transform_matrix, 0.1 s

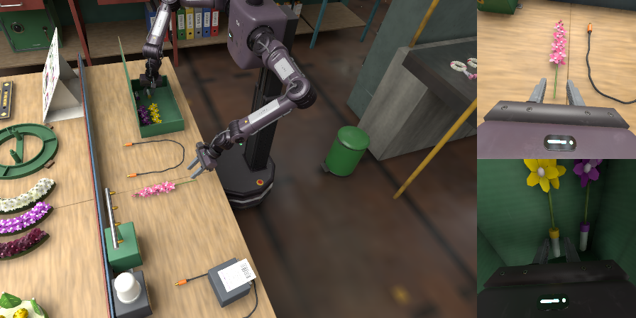R 545 -171 23, 20 -17 -96, 98 -1 20, 30. L 473 466 79, 67 2 -74, 2 -100 0, 40. Base. Camera 680 1289 1187, -29 -57 -76, -93 35 9
right matrix: 0.041 0.979 0.201 0.545 0.985 -0.005 -0.173 -0.171 -0.169 0.205 -0.964 0.023; gripper: 0.030
left matrix: 0.741 0.021 0.671 0.473 0.013 -1.000 0.017 0.466 0.671 -0.004 -0.741 0.079; gripper: 0.040
base: 0.000 0.000 0.000

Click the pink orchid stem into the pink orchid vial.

right matrix: 0.041 0.979 0.201 0.544 0.985 -0.005 -0.173 -0.169 -0.169 0.205 -0.964 0.049
left matrix: 0.741 0.021 0.671 0.473 0.013 -1.000 0.017 0.466 0.672 -0.004 -0.741 0.079
